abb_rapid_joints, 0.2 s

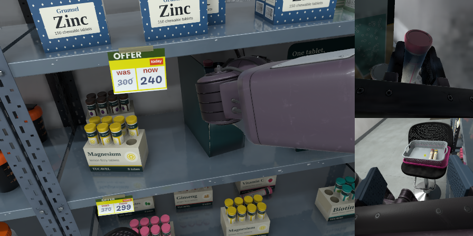R joints 16 41 -43 123 117 -50 104, 328 -21 162, -28 96 -7, 96 28 4, 94. L joints 57 46 -66 78 -12 -94 -75, 739 377 201, 59 80 -8, 80 -59 3, 28. Torso joints 311. Camera -102 579 555, 85 -8 -52, -14 -99 -8
T_ROB_R: MoveAbsJ [16.3,41.2,-43.2,122.7,116.6,-49.7,104.2], vmax, fine, tool0;
T_ROB_R: g_MoveTo 94.0;
T_ROB_L: MoveAbsJ [57.2,45.8,-66.1,77.9,-11.6,-94.3,-75.3], vmax, fine, tool0;
T_ROB_L: g_MoveTo 27.8;
Set_torso [310.8];

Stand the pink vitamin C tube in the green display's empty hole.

T_ROB_L: MoveAbsJ [58.8,42.3,-64.9,70.7,-9.9,-99.1,-76.7], vmax, fine, tool0;
T_ROB_L: g_MoveTo 0.1;
